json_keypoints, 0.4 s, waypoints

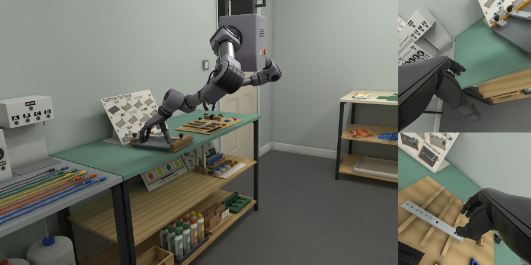R 337 -419 120, 0 -1 -100, 97 -26 1, 32, tips 15 23 124, 23 71 126, 5 70 125, -11 40 66, -27 37 59. L 320 390 133, 0 0 -100, -100 0 0, 96, tips 15 12 123, 26 -105 124, 5 -106 125, -16 -106 122, -40 -102 103. Base. Camera -370 1646 541, 35 -90 -26, -94 -35 -4
{"right": {"points": [336.9, -417.7, 240.3, 311.9, -411.9, 120.2, 362.6, -425.5, 120.4], "thumb": [15.2, 23.2, 124.3], "index": [22.6, 70.9, 125.6], "middle": [5.0, 70.3, 125.0], "ring": [-11.3, 39.9, 65.7], "little": [-27.0, 37.4, 59.1]}, "left": {"points": [320.4, 389.6, 253.1, 262.4, 389.6, 133.1, 378.4, 389.6, 133.1], "thumb": [15.0, 12.0, 123.1], "index": [25.9, -105.4, 124.4], "middle": [5.0, -106.2, 125.3], "ring": [-16.1, -106.3, 121.7], "little": [-39.7, -102.0, 103.2]}, "base": [0.0, 0.0, 0.000]}

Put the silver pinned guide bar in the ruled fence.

{"right": {"points": [337.4, -400.8, 149.7, 312.7, -395.0, 29.6, 363.0, -408.5, 29.8], "thumb": [15.2, 23.1, 124.3], "index": [22.7, 70.8, 125.6], "middle": [5.0, 70.5, 125.4], "ring": [-11.6, 39.9, 65.8], "little": [-27.4, 37.4, 58.7]}, "left": {"points": [320.5, 389.8, 253.4, 262.4, 389.7, 133.4, 378.4, 389.7, 133.4]}, "base": [-0.1, -0.6, 0.000]}
